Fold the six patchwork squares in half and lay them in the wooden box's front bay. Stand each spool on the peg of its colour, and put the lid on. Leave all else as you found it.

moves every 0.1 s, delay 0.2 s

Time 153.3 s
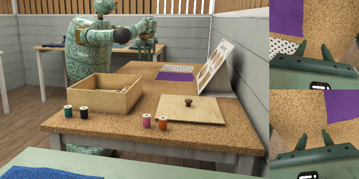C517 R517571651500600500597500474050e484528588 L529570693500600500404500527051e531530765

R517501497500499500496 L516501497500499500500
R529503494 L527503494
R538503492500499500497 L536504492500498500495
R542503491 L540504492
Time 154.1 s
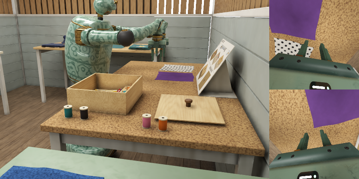C517 R539573645499600501597501477040e489531595 L550573688499600501403499524040e531533758

R539518492499498498500 L537518493500498499500
R534526493 L532525493
R528531493499499499497 L526530494500499499500
R522531495 L520531495
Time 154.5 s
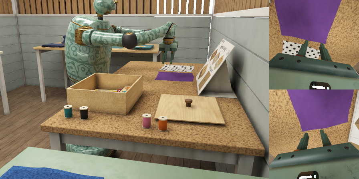C517 R556579641499600500598501479040e494536605 L565578685499600500402499521040e531538748

R517527496 L516527496
R512520497500499498500 L511520497500499498500
R508513498 L507513498
R504506499 L504506499
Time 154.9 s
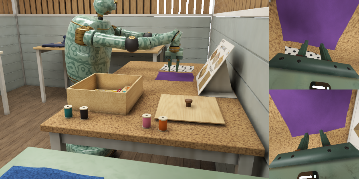C517 R565591639499600500598501480037e497542615 L574591683499600501402499520040e529545739

hold
hold
hold
L499500500
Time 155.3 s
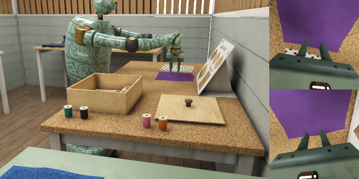C517 R566593638500600500598500480037e497544617 L575593682500600501402500520040e529546737

hold
R500499501
hold
R500498501
R500499501
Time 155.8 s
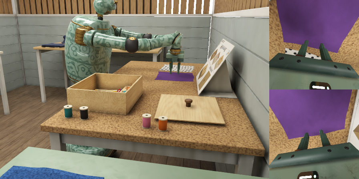C517 R566593638500600500598500480037e497544617 L575593682500600501402500520040e529546737

hold
hold
R499502500 L500502501
R499505501 L500505501
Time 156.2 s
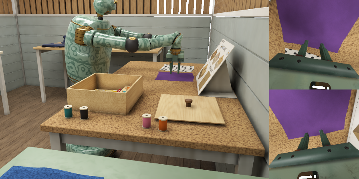C517 R566593639500600500598500480037e497543618 L575593682500600501402500520040e529546737

R499510501 L500510501499500501500
R500514502 L499513502
R500514502 L499514502
R500511502 L500512502
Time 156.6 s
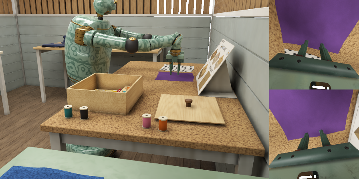C517 R566596639500600500598500480037e497545618 L575596682500600500402500520040e528547738

R499508501 L500508501
R499505501500500501500 L499504500
R499502500 L499502500
hold
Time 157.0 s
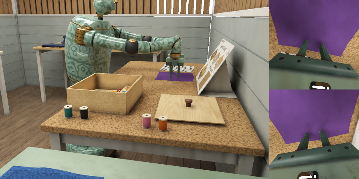C517 R567601640500600500598500480037e497547619 L575601683499600500402499520040e528550738

hold
hold
R500500500
R500502500 L500501501
R499503501 L500503500
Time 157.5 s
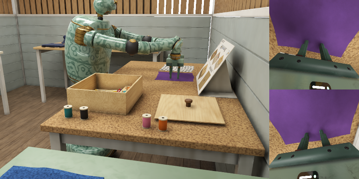C517 R566602640499600500598501480037e497547620 L575602683499600500402499520040e528551738

R499503500 L499503500
R500503500 L499503500
R500503500 L499503501
R499503501 L499504500
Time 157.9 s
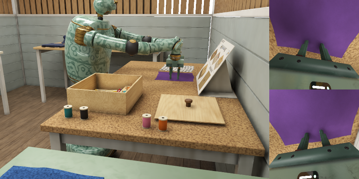C517 R566603640499600500598501481037e497548621 L575603683499600500402499520040e528551738

L500504500500500500497
L499504500500500500496
R500504501
L500503500
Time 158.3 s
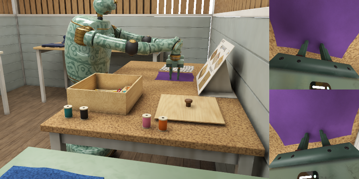C517 R566603640499600500598501480037e497548621 L575603683500600500402500520038e528551738

R500503501
hold
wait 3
R499503501500500500495 L500503500500500500496
hold
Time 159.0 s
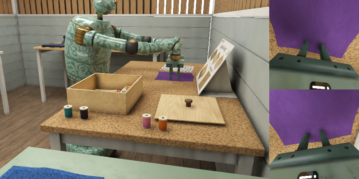C517 R566603640499600500598501481037e497548621 L575603683500600500402500520036e528551738

hold
hold
R500503500500500500494 L500503500500500500494
hold
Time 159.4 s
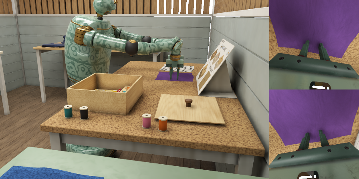C517 R566603640499600500598501481033e497548621 L575603683500600500402500520033e528551738

hold
hold
R501504500500501500494 L500503501500500500493
hold
R500503500
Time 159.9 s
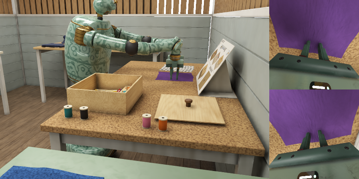C517 R566603640499600500598501481022e497548621 L575603683500600500402500520021e528551738

L501504500
R500503500500500500494 L501504500500500500495
hold
R501504500 L500503501
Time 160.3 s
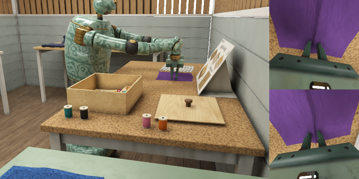C517 R566603640499600500598501480017e497548621 L575603683500600500402500520017e528552738

hold
R501503500500500500494 L501504500500500500494
L501504500
hold
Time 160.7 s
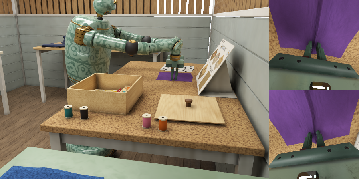C517 R566603640499600500598501480012e497548621 L575603683500600499402500520012e528552738

R500504500
R500504500500500500496 L500503501500500500496
hold
R500503500 L501504500
hold
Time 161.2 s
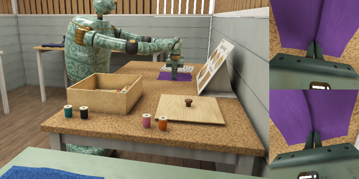C517 R566603640499600500598501480006e497548621 L575603683500600499402500520006e528552738

R500503499499500500495 L500504500500500500495
hold
R501504500 L500503501
hold
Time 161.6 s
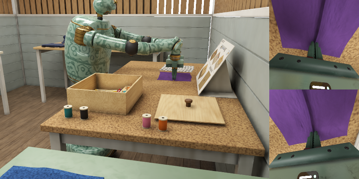C517 R566603640499600500598501481002e497548621 L575603683500600499402500520002e528552738

L501504500
R500503499 L500504500
hold
hold
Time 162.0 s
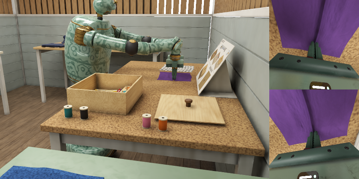C517 R566603640499600500598501481002e497548621 L575603683500600499402500520002e528552738

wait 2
R501502500 L500502501
R501500500 L500501501
R500497499 L500497500
R500491499 L500492500
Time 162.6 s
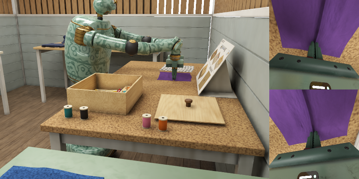C517 R566603640499600500598501481002e497548621 L575603683500600499402500520002e528552738

R499481499 L500482500
R499474500 L500474501
R499471500 L500470501501500500500
R500471499500501500500 L500471500
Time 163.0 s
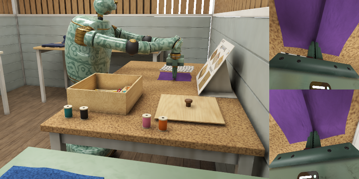C517 R567600640499600500598501480002e497546620 L575600683500600499402500520002e528550739

R499471499 L500471500
R499470499 L499471500
R499470500500500500500 L499470501
R498471500 L499470501
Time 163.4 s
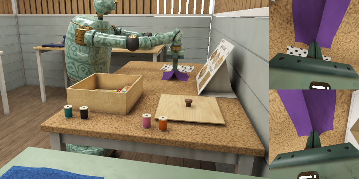C517 R567588639500600500598500480002e498541619 L576587683500600500402500520002e529543738

R496472500 L497471501
R493472500 L494472501
R489473501500501500500 L491474502501501500500
R485474502500502500500 L488475502
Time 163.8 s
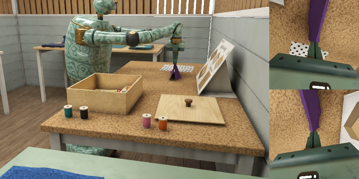C517 R566575640500600500598500480002e498534619 L575575683500600500402500520002e530536738

R483476502500502500500 L486475502500502500500
R482476503500502500500 L485475503
R482477503 L484476503500502501500
R481477503500502501500 L484478503
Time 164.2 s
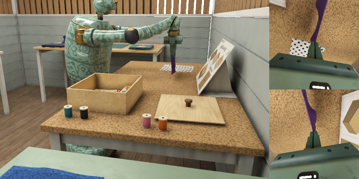C517 R561564640501600500598499478002e497529613 L571565684500600500402500521002e531530741

R479479504 L482479503500502501500
R478481504500502501500 L480481504500502500500
R476484505 L478483505
R474486506 L476485505
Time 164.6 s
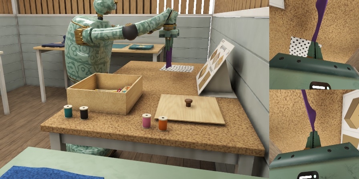C517 R553555642501600500597499476002e494523607 L564555685500600500403500524002e531523745

R472489506 L473488505
R471491506 L472490506
R471493507 L471492507
R471494507 L471493507
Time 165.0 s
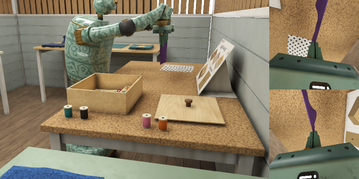C517 R543549644501600500597499475002e490517601 L555549687500600500403500525002e530518752

R471495507 L471494507e498494513
R470495507 L471495507
R471495507 L471495506
R472494507 L471494506
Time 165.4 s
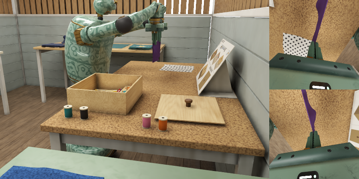C517 R532546647501600500597499475002e486513596 L543546690500600500403500525002e529514758

R474495507 L474495506
R478496505 L479495505
R484497504 L485497504
R489498503 L489498502
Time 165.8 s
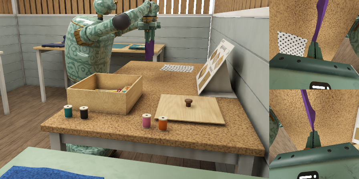C517 R521544650501600500597499475002e483509592 L532544693500600500403500525002e528510762

L494499501
hold
hold
hold
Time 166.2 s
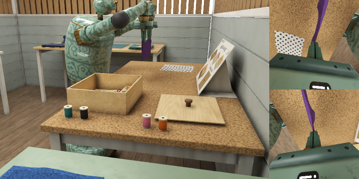C517 R516543651500600500597500475002e481507591 L527543694500600500403500525002e527509764

hold
hold
hold
hold
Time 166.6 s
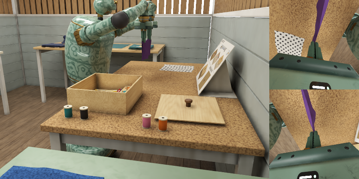C517 R516543651500600500597500475002e481507591 L528543694500600500403500525002e527508764

hold
hold
B499497500
B498492500
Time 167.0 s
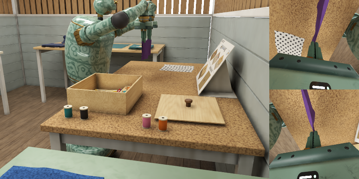C517 R516543651500600500597500475002e481507591 L528543694500600500403500525002e527509764

L498499499 B496486500
B495480500
B494475500
B493470500
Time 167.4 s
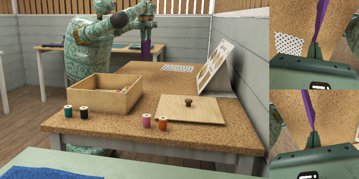C517 R515543649500600500597500475002e480507589 L526543692500600500403500525002e525509761

B491465501
B490461501
B489457500
B488453500
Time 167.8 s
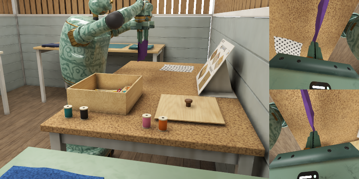C517 R509544638500600500597500475002e474507578 L520543681500600500403499525002e519508750

B487449501
B487446501
B486444500
B485442500
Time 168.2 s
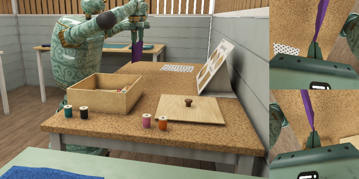C517 R499544621500600500597500475002e464507561 L510543664500600500403500525002e510508733

B485440500
B485438501
B484437501
B484437501
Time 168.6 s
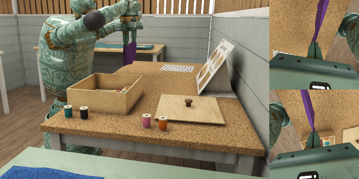C517 R487543599500600500597500475002e452507539 L498543642500600500403500524002e498508712

B484438500
B484438500
B485439500
B486441501
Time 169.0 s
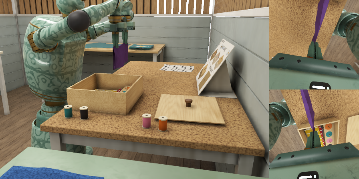C517 R474543576500600500597500475002e440507516 L485543619500600500403500524002e484508688

B486443501
B486445501
B487448500
B487452500
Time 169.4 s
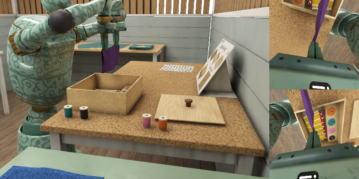C517 R462544554500600500597500475002e428507493 L473543596500600500403500524002e472508666

B488455500
B490459500
B491464500
B492469500
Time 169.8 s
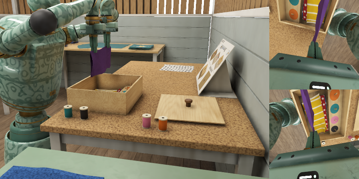C517 R452544535500600500597500475002e417507475 L463543578500600501403500524002e462508648

B493473501
R499499501 B495478501
B496484500
B497489500
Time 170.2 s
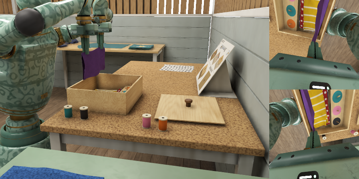C517 R445543523500600500597500475002e411507463 L456543566500600501403500524002e455508636

hold
hold
hold
hold
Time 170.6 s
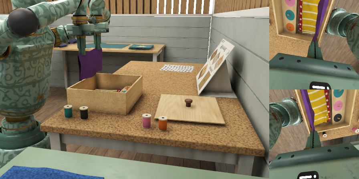C517 R442543519500600500597500476002e408507458 L453543561500600501403500524002e452508631

hold
hold
hold
hold
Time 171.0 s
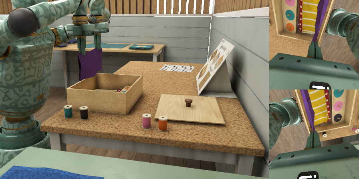C517 R443543519500600500597500476002e408507458 L454543562500600500403500524002e453508631

hold
R498503500 L498503500
R496508500 L496508500
R494514500 L495514500500501500500
R493517499 L493518500
R493520499 L493520500
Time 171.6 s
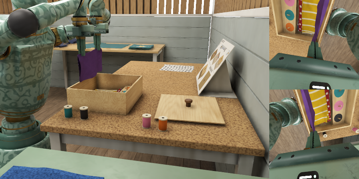C517 R442545519500600500597500476002e408508458 L453545562500600500403500524002e453509631

R494521500500501500500 L493521500
R494521501 L494521500
R495520501 L495521501
R496518500 L496519501
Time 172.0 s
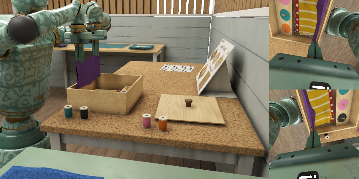C517 R440553519500600500597500475002e409514456 L451553562500600500403500525002e454515632

R497516501 L497515501
R497511501 L498511500
R498507500 L498508501e501509500
R499503500 Le501507500
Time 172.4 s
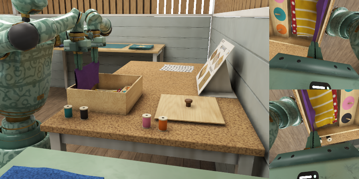C517 R438561519500600500597500474002e409519454 L449561562500600500403500525002e455520633

R499501500
hold
hold
hold
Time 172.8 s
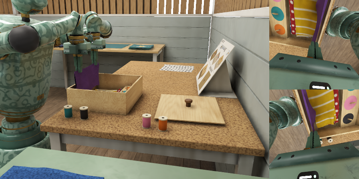C517 R438563519500600500597500475002e409520454 L449563562500600500403500525002e456523633

hold
hold
R499500499
hold
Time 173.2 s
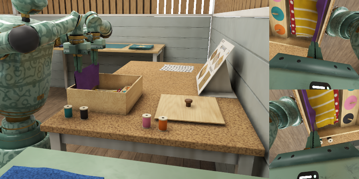C517 R438563519500600500597500475002e409520454 L449563562500600500403500525002e456523633

hold
hold
hold
hold
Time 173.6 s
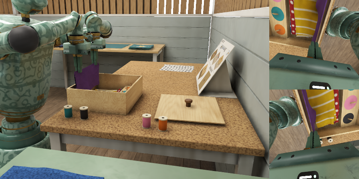C517 R437563519500600500597500475002e409521454 L449563562500600500403500525002e456523633

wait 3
R501502499 L501502500500501499500
R504504499 L504504499
R507507499e503512501 L507507498
R509509499e503514501 L509509498
R510510498e502512500 L510511498
